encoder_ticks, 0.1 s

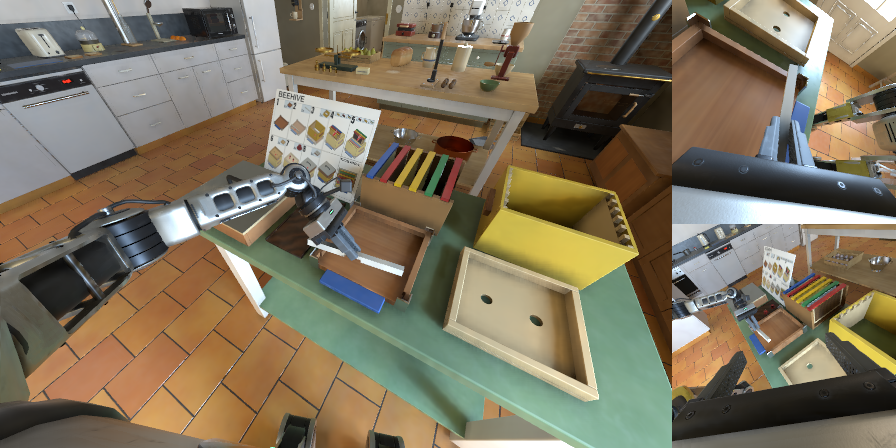R joints -19 56 71 126 -64 91 -16, 303 -356 380, 62 60 -50, 67 -74 -6, 110. L joints 58 30 -70 78 -71 72 -61, 437 22 95, -29 -68 -67, -96 20 21, 14. Torso joints 439. Base. Head 9 46. Camera 120 12 514, 69 11 -72, 15 -99 0
1837,2684,2852,3485,1325,3089,1864,110,2711,2385,1250,2941,1244,2871,1357,14,439,0,0,2048,2149,2571

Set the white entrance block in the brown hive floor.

1837,2683,2852,3486,1325,3089,1865,110,2711,2338,1235,2892,1253,2918,1296,0,439,0,0,2048,2148,2571
